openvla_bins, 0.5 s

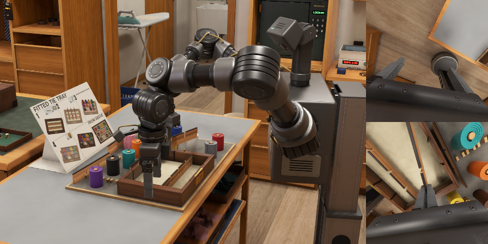R -66 75 2046, -1 94 34, -73 -24 64, 4. L -77 156 1320, 0 94 34, 12 -33 93, 110. Base. Camera 894, 0 -94 -34

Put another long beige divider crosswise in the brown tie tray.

104 161 60 128 67 107 0 128 128 128 128 128 128 255 128 128 128
